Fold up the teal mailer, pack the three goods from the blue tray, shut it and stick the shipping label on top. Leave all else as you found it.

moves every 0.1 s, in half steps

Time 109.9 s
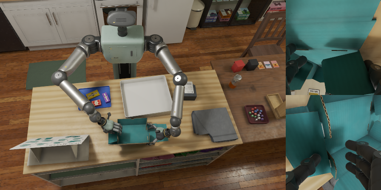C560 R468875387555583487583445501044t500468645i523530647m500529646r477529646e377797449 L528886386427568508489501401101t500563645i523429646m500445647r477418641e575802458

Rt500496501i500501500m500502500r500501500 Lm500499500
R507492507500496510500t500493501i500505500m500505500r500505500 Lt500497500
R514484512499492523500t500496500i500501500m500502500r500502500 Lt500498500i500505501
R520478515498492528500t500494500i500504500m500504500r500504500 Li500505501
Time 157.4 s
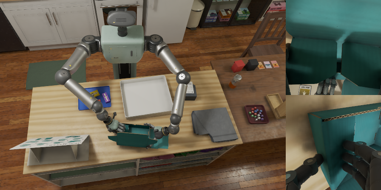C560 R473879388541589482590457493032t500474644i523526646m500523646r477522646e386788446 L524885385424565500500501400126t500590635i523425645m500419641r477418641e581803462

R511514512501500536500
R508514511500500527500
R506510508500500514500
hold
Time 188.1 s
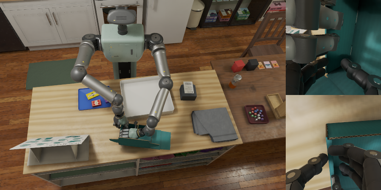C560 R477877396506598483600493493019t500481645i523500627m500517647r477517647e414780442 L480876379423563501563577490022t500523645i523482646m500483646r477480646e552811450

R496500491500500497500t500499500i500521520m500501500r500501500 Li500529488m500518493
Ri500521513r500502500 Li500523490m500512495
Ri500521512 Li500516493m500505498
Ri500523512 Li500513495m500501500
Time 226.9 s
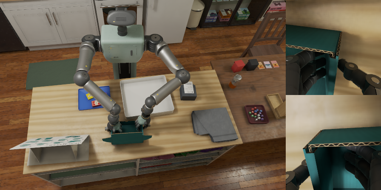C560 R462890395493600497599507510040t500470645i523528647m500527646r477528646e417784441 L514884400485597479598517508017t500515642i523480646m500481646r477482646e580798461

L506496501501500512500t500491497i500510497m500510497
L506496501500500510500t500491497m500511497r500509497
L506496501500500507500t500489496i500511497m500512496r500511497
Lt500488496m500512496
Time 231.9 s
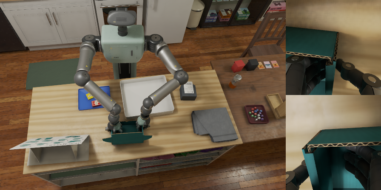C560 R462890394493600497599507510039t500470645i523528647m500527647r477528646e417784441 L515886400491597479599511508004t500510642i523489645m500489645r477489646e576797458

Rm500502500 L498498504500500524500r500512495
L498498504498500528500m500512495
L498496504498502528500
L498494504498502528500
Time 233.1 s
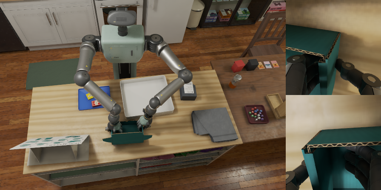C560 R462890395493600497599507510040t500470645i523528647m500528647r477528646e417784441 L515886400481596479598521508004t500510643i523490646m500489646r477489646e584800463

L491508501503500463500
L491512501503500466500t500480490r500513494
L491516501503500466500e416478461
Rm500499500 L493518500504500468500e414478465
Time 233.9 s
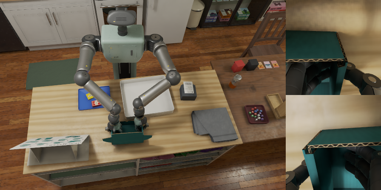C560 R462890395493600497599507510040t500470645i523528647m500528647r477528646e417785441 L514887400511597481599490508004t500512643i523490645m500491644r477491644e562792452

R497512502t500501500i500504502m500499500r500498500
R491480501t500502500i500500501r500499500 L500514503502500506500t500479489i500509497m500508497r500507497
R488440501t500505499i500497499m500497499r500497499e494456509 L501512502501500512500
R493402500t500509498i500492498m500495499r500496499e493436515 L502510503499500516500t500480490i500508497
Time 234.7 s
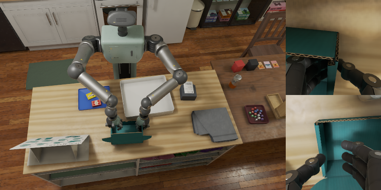C560 R467864393508600496599493511027t500477644i523522647m500522647r477522647e410770445 L514886400493598479599508508004t500511642i523490645m500490645r477489645e573794457

R575482481503496439500i500495500m500495500r500495500 Lr500510496
R579494480503496434500t500504500i500495500m500495500r500495500 Lt500483492m500510496
R583496478501498433500t500504499i500497499m500497499r500498499
R585500479503498434500t500512496i500493498m500493498r500494498
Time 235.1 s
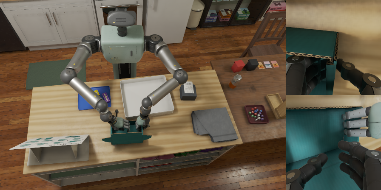C560 R486862388553585499584447512018t500481644i523517646m500517646r477518646e396782444 L514886400493598480599509508004t500511643i523490645m500489645r477489645e575794458

R587504480502496437500t500502500i500499500m500499500r500498500
R582516484501498453500t500504499i500498500m500498500r500498500e510580490
R578530489500500468500t500496502i500502501m500502501r500501501e534564493
R574544494500500483500
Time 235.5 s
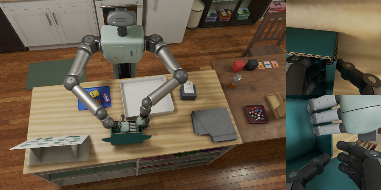C560 R504866384576565501565425512013t500484644i523515646m500515646r477516646e397798442 L514886400493598480599509508004t500511643i523489645m500489645r477489645e575794458

R564552496
R537536501
hold
R498500501
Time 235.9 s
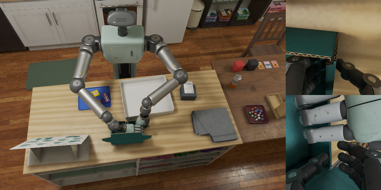C560 R511872384577564501564424512016t500482645i523516647m500516647r477516646e405805440 L514886400493598480599509508004t500511643i523489645m500489645r477489645e575794458

hold
R500502503
R500514503
R497528502 Lt500484493
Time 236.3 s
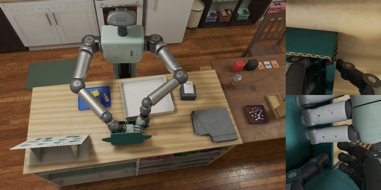C560 R511875384577564501564424512016t500482645i523516647m500516647r477516646e405805440 L514886400493598480599509508004t500511643i523489645m500489645r477489645e575794458

R494530502 L501504502500500497500
R491526501 L501506502501500494500
R488524501 L501506502501500494500
R487530502 L501508502501500494500
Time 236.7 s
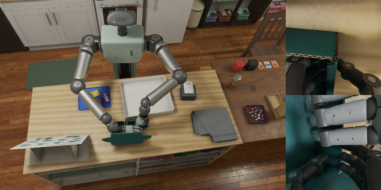C560 R510878384577563501563423513020t500482645i523522648m500520647r477517647e405808441 L514886400496598480600506508004t500511643i523489646m500489645r477489645e573794457

R487536502i500494499 L501508502501500494500
R487540502i500490498m500494499 L501508502501500494500
R490538503i500487497m500491498r500495499 L501510502
Ri500483496m500488497r500492498
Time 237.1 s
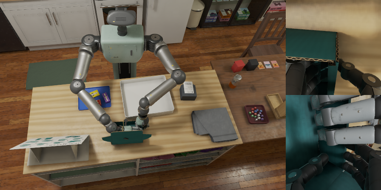C560 R508880384579562501561422513026t500482645i523528649m500525649r477523648e405810441 L514887400498598480600503508004t500510643i523489646m500489646r477489645e571794456

Ri500480495m500485496r500490498
Ri500478495m500483496r500489498
R495530503i500476494m500482495r500488497 Lt500485493m500512495r500511495
R501510504i500475494m500481495r500487497 L501506502
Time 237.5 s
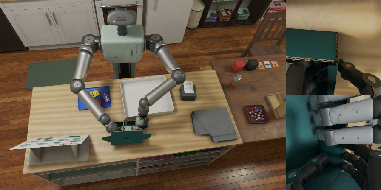C560 R509879384579561501561422513023t500482645i523525648m500523648r477520648e405811441 L514887400498598480600504508004t500510643i523489646m500489646r477489645e571794456

R501486504t500497500i500478493m500484494r500491497
R492464506t500493500i500483494m500490495r500497498 L502504503500500497500
R476444507t500493500i500490494m500497497r500506500 L502502503
R455430512i500507501m500510502r500510501e452452505 L501500502
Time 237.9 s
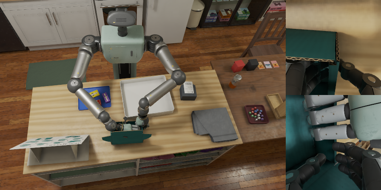C560 R506870384577564501563423512018t500476645i523508642m500512643r477517646e401805441 L514887400499598480600503508004t500510643i523489646m500489646r477489645e571793456

R432432519498500504500i500514504m500512503 L501500502500498497500t500489495i500508497m500509496r500509496
R418448529499500520500i500514504m500510503r500505501 Lt500496499i500503499m500503499r500503499
R412464538501500536500i500509502 Lt500501500i500499500m500499500r500499500
R411472544501502546500m500503501 L501500502
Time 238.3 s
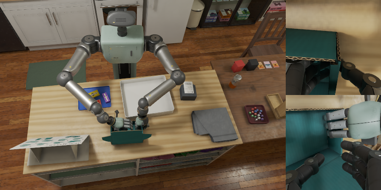C560 R487861391565576500576436512030t500475645i523522646m500523647r477523647e388792444 L514887400500598481600501508007t500512643i523487646m500488646r477488646e570793456

R412476545502502548500t500499500i500503500m500502500r500502500 Li500499500m500499500r500499500
R416486555502502540500t500495500i500505500m500505500r500505500e490434517 Lt500500499i500499500m500499500r500499500
R424500562502502533500t500492500i500508500m500508500r500508500 L501496502
R423504567502502530500t500490500i500510500m500510500r500510500 L500472503t500505500i500495500m500495500r500496500
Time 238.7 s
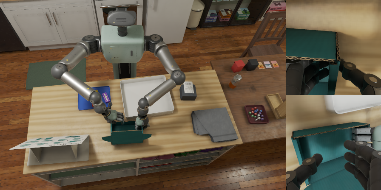C560 R469859402541591499591460510042t500470645i523529646m500529647r477529647e382778449 L514886400500598481600501508009t500513643i523486646m500486646r477486646e570793455

R425504568501500529500t500489500i500511500m500511500r500511500 L500446503t500512501i500491500m500491500r500491500
R428504568501500529500t500488500i500512500m500512500r500512500 L500434503t500514502e496450505
R428504568502502530500t500490500i500510500m500509500r500509500 L500434503t500509502m500494501r500493501e491430509
R427504567501502529500i500506500m500506500 L501432502i500497500e491430511
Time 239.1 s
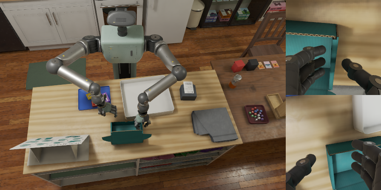C560 R452860417520598499598480509066t500458645i523541647m500541647r477541647e376772454 L514872400500598480600502508029t500525644i523478646m500478647r477478646e570782457

R425506568501502529500 L501436504503502500500e490446510
R427504567501502529500e490472517 L497446520522502499500m500499500e467450502
R434504562502502528500r500501500e501460519 L493458532538504498500e441452493
R459502539502502516500e506468513 L492474523527502500500e453470492
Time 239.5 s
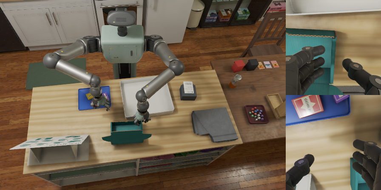C560 R437861430501600499600499507069t500456645i523543647m500543647r477542647e373766459 L513862405500600497600500506031t500525645i523477646m500477647r477477647e564770458

R486500515 L497490510510500500500
R500500503501500502500
hold
hold
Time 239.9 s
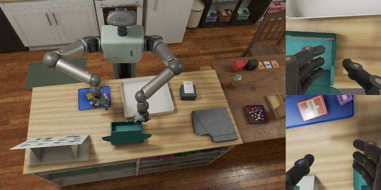C560 R436861430500600500600500507069t500456645i523543647m500543647r477543647e373764460 L513861405500600499600500506031t500525645i523477646m500476647r477477647e562769458

L500500503
R502498503 L501500504
hold
L502500503
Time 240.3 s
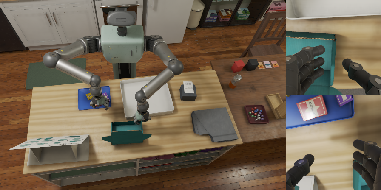C560 R436861431500600500600500507069t500456645i523543646m500543647r477543647e373764460 L513861405500600499600500506031t500525645i523477646m500476647r477477647e562769458

R502498503
hold
hold
B500505500
B498517500
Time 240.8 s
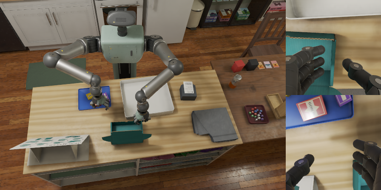C560 R437861431500600500600500507069t500456645i523543647m500543647r477543647e374764460 L513861405501600499600500506031t500525645i523477646m500476647r477477647e563769458

B497532500
B496540501
B497536501
B498524501
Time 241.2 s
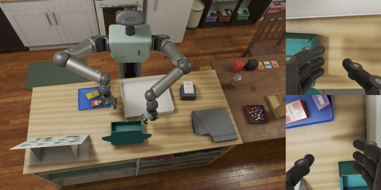C560 R454861433499600500600501507069t500456645i523543646m500543647r477543647e389764462 L530862408500600499600500507031t500525645i523477646m500476647r477476647e578769461

hold
hold
hold
hold
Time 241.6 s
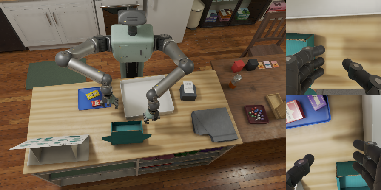C560 R453861433501600500600499507069t500456645i523543646m500543647r477543647e390764463 L529861408501600499600499506031t500525645i523477646m500476647r477476647e579769461

hold
hold
hold
hold
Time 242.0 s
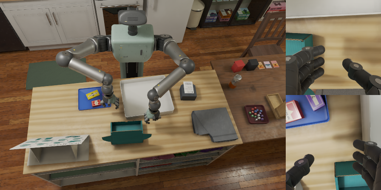C560 R455861433500600500600500507069t500456645i523543646m500543647r477543647e391764462 L532862408500600499600500507031t500525645i523477646m500476647r477476647e580769461

hold
hold
R501496502 L502496503
R502486503e503490498 L502486503e496490498
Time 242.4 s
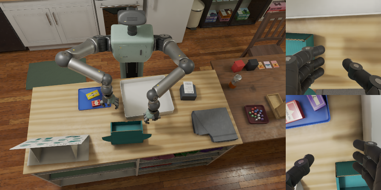C560 R454861433500600500600500507069t500456645i523543646m500543647r477543647e391764462 L531861408500600499600500507031t500525645i523477646m500476647r477476647e580769461

R502472503e503474498 L501472502e496476498
R501458502e503462498 L500458503e496464498
R500450503e502458499 L500450503e496458498
R500446503e502456499 L501448502e496456498
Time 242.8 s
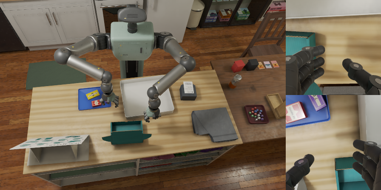C560 R454853433500600500600500507069t500456645i523543646m500543647r477543647e391756463 L531853408500600499600500507031t500525645i523477646m500476647r477476647e580761461

R501450502e503456498 L501450502e496456498
R501458502e503458498 L501456502e496460498
R501460502e503460498 L501458502e496462498
R500460503e503464498 L500462503e496464498
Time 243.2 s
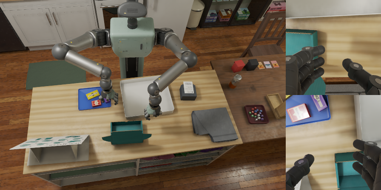C560 R454843433500600500600500507069t500456645i523543646m500543647r477543647e391746463 L531843408500600499600500507031t500525645i523477646m500476647r477476647e580751461

R500462503e502464496 L500462503e496464498
R502460503e502462496 L501458504e496462498
R502456503e503460498 L502456503e496460498
R500458503e503462498 L501460502e496464498
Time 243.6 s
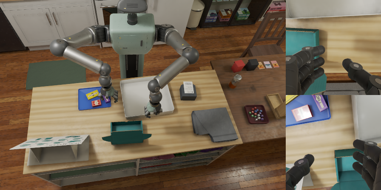C560 R454834433500600500600500507069t500456645i523543646m500543647r477543647e390738463 L531834408500600499600500507031t500525645i523477646m500476647r477476647e580742461

R500470503e504468495 L501470502e497470495
R501484502e504478492 L500482503e497480495
hold
hold
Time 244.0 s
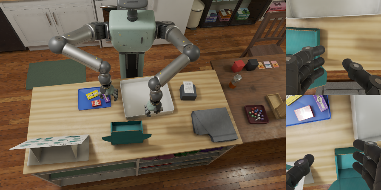C560 R454830433500600500600500507069t500456645i523543646m500543647r477543647e391733462 L531830408500600499600500507031t500525645i523477646m500476647r477476647e580738461

hold
hold
R496502508500504500500
R471530535500526500500
